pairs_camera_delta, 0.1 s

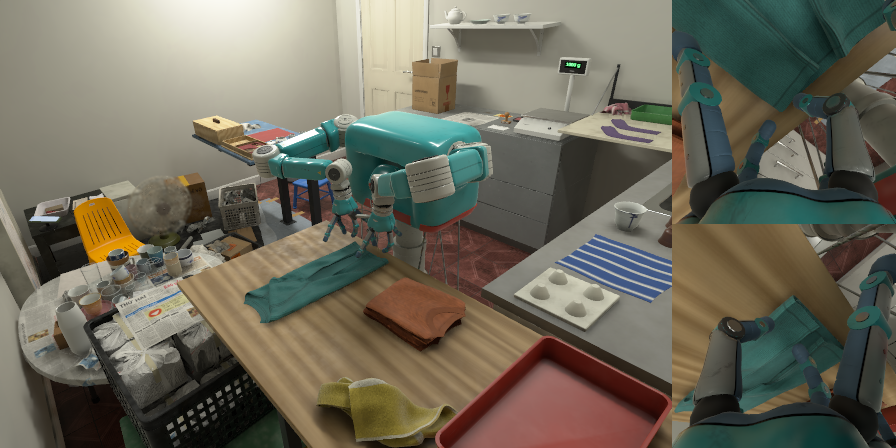R 43 29 1441, 16 92 36, 61 20 -77, 30, tips 0 -22 123, 91 0 113, 0 22 123, -96 0 108. L 136 69 1339, -1 84 55, -63 -43 64, 29, tips 0 21 123, 90 0 114, 0 -21 123, -90 0 114. Base. Camera 760, -7 -88 -46

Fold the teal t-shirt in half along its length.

R: position x=+4 y=+8 z=+3 rotation rx=+0.8 ry=-0.4 rz=+0.6 grip=+1 thumb thumb_x=+0 thumb_y=+0 thumb_z=+0 index index_x=+4 index_y=+0 index_z=-3 middle middle_x=+0 middle_y=+0 middle_z=+0 ring ring_x=+0 ring_y=+0 ring_z=+0 | L: position x=+1 y=+8 z=+4 rotation rx=-0.5 ry=+0.4 rz=-0.6 grip=+1 thumb thumb_x=+0 thumb_y=+0 thumb_z=+0 index index_x=+5 index_y=+0 index_z=-4 middle middle_x=+0 middle_y=+0 middle_z=+0 ring ring_x=-4 ring_y=+0 ring_z=-4 | base forward=+0 left=+0 turn_left=+0.0
